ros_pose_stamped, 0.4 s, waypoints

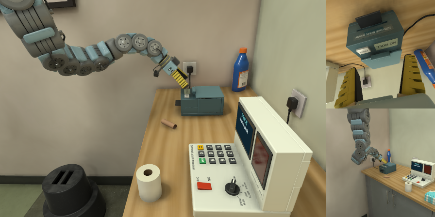R 655 210 152, 65 -16 -74, 24 97 -1, 92. Base. Camera 421 -677 482, 11 89 -45, 99 -16 -6
pose: {position: {x: 0.6546, y: 0.2099, z: 0.1517}, orientation: {x: 0.110, y: 0.927, z: -0.045, w: 0.356}}
gripper: {position: 0.0919}
base: {forward: 0.0000, left: 0.0000, turn_left: 0.000}

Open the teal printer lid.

pose: {position: {x: 0.6909, y: 0.2002, z: 0.1117}, orientation: {x: 0.110, y: 0.927, z: -0.043, w: 0.357}}
base: {forward: 0.0000, left: -0.0001, turn_left: 0.000}
